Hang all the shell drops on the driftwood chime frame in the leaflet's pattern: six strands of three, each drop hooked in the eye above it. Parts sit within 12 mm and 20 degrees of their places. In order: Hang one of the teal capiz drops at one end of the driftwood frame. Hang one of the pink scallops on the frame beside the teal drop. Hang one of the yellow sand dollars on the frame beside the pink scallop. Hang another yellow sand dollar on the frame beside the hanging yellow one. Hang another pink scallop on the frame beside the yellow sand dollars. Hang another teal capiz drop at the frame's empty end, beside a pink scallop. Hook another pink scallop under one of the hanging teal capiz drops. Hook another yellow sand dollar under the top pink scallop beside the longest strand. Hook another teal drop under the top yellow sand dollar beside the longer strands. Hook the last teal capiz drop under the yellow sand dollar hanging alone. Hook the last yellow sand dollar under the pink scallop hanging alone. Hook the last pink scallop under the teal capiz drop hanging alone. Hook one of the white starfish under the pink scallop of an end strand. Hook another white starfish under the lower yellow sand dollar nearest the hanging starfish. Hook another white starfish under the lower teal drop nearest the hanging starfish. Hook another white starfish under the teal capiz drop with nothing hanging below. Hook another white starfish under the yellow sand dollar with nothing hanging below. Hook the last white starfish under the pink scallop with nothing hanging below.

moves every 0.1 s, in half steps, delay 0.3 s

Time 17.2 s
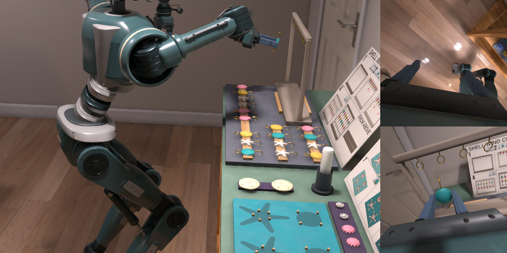C525 R591626721598520494494501400037e544592651 L476653802500600501544500410110e402592792

R528498506
R517502497498500497500
hold
R502500499500500500500
R500500500
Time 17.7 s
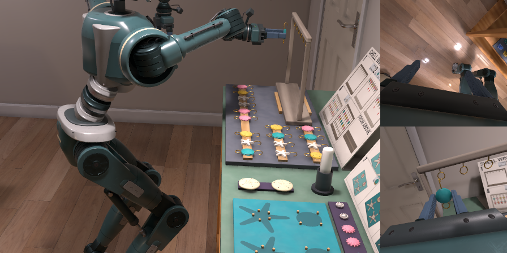C525 R599622730600500495495500400037e539597662 L476653802500600500544500410110e402592792

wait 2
R508498497
R517496497
R520496497e499496498
R517498497
R513498499
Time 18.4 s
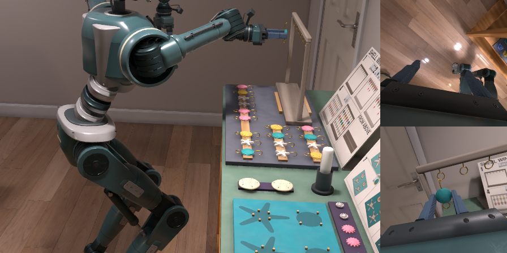C525 R600621730600500495495500400037e539597662 L476653802500600500544500410110e402592792

R513500499
R513500499
R516500499
R516504499
R510508501
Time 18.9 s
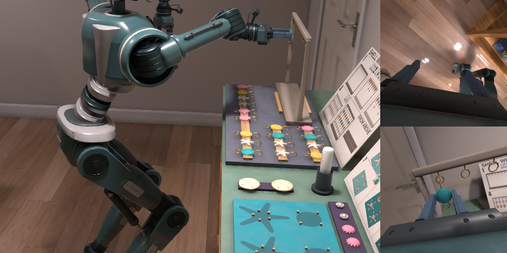C525 R604621729600500495495500400037e539597661 L476653802500600500544500410110e402592792

R504510500
R500512500
R500512500
R498508501
hold
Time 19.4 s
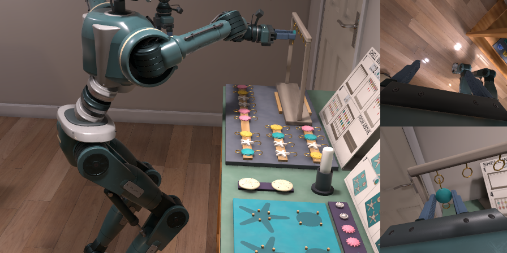C525 R607622729600500495495500400037e539599662 L476653802500600500544500410110e402592792

hold
hold
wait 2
R500500500500500500510
R500500500500500500506
hold
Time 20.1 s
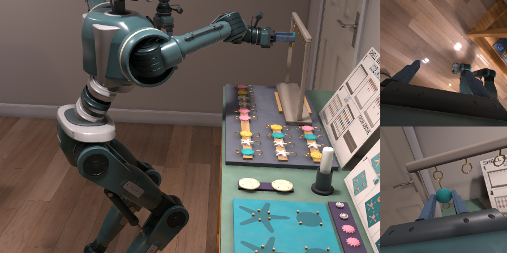C525 R607624729600500495495500400037e539600662 L476653802500600500544500410110e402592792

hold
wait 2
R484500501501500509500
R465502501502500518500
R453508501501500528500
R452518502501500535500
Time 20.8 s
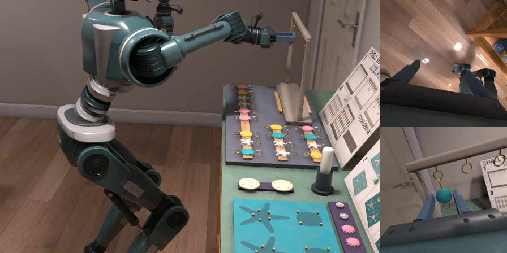C525 R607624729600501495495500400043e539599662 L476653802500600500544500410110e402592792

R457528503502500537500
R463540502502500537503
R467544499502500537500
R467544499502500537500e506506494
R468542501502500537500e504504495
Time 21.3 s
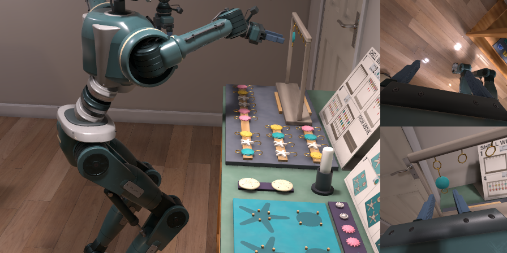C525 R596628730596527495495500400043e540596659 L476653802500600500544500410110e402592792

R466542502502500537500
R465542501502500537500
R465542501500498538503
R465542501503500538500
R463542502503500538500
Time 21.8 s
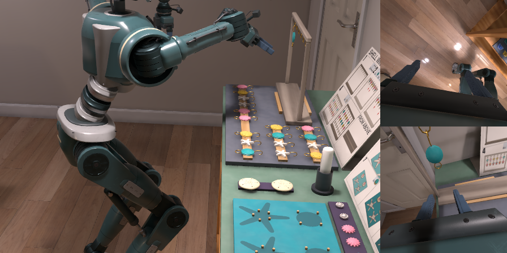C525 R586641730579561496495500400046e542599657 L476653802500600500544500410110e402592792

R463540502502500537500
R463538502502500537500
R463538502502498537500
R463538502502500537500
R462538500502500537503
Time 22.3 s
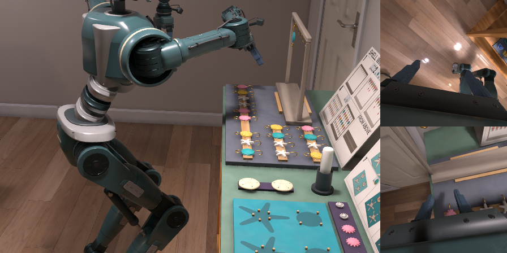C525 R576653730552585497495500400049e544605657 L476653802500600500544500410110e402592792

R462538500502500537500
R464536499502500537500
R465534501502498537500
R471526502502500529500
R479518501500500519500
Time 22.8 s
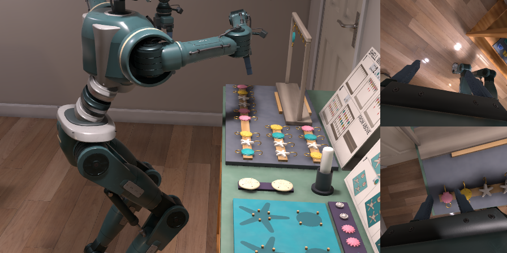C525 R566663730523597499495500400052e545612656 L476653802500600500544500410110e402592792

R489508502501500509500
hold
R500500500500500500500
hold
hold
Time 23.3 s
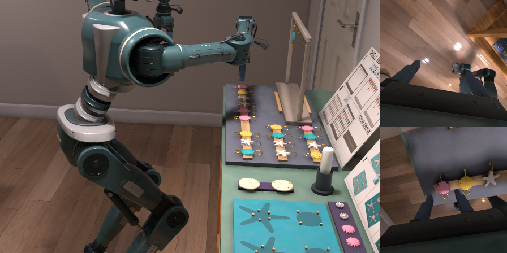C525 R559669730500600501495501400052e544618657 L476653802500600500544500410110e402592792

R506520499
R511540498500502500500e500514500
R511540498e500512500
R504528500
R502522499
R500518500
